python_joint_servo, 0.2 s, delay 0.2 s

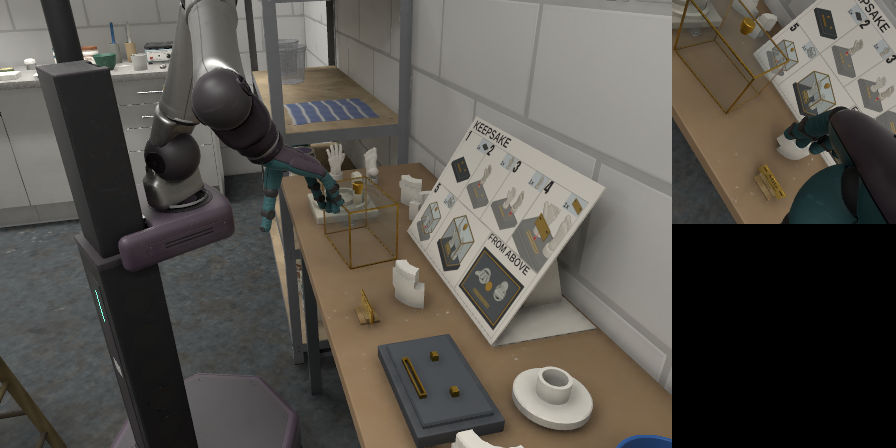R joints 63 25 -50 93 53 89 -123, 92 -415 207, 0 0 -100, 100 0 0, 96, tips 15 -12 123, 21 106 124, 4 106 125, -13 107 122, -28 104 102. Torso joints 650. Base. Camera -328 -1048 562, 56 70 -45, 77 -63 -3
arm.servo_j([1.101, 0.443, -0.865, 1.632, 0.919, 1.561, -2.140])
arm.gripper.move(0.096)
arm.move_thumb(0.015, -0.012, 0.123)
arm.move_index(0.021, 0.106, 0.124)
arm.move_middle(0.004, 0.106, 0.125)
arm.move_ring(-0.013, 0.107, 0.122)
arm.move_little(-0.028, 0.104, 0.102)
torso.move(0.650)
base.move(0.000, 0.000, 0.000)

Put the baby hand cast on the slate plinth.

arm.servo_j([1.097, 0.434, -0.868, 1.639, 0.915, 1.559, -2.141])
base.move(0.001, -0.059, 0.080)
